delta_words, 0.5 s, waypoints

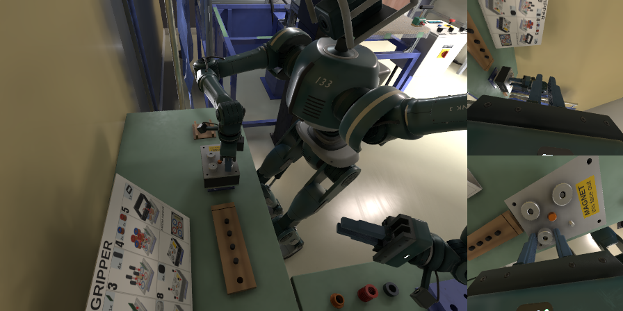R 10 602 523, 1 100 0, 5 -1 100, 34. L 238 426 215, -95 0 31, 0 -100 2, 13. Base. Camera 728, 3 73 68, 100 -4 0

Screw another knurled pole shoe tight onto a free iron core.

R right 0 tipnear 1 ccw 64 L right 0 B500500500
